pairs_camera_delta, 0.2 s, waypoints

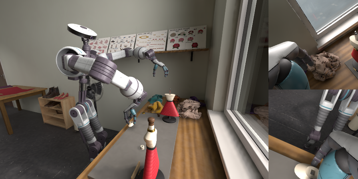R -27 274 1029, 15 99 0, -87 13 47, 20, tips 21 28 153, 23 82 155, 9 55 83. L 269 -150 1291, 4 97 24, -91 -6 42, 100, tips 21 2 154, 30 -118 155, 5 -118 155. Base. Camera 1378, -4 -97 -25

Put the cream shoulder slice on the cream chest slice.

R: position x=+49 y=-74 z=+1 rotation rx=+0.4 ry=+12.9 rz=+3.5 grip=-15 thumb thumb_x=+1 thumb_y=+11 thumb_z=-2 index index_x=+2 index_y=-13 index_z=-3 middle middle_x=+0 middle_y=+0 middle_z=-3 | L: position x=+0 y=+1 z=+1 rotation rx=+0.2 ry=-0.2 rz=+0.3 grip=+1 thumb thumb_x=+0 thumb_y=+0 thumb_z=+0 index index_x=+0 index_y=+0 index_z=+0 middle middle_x=+1 middle_y=+0 middle_z=+0 | base forward=+0 left=+0 turn_left=+0.0
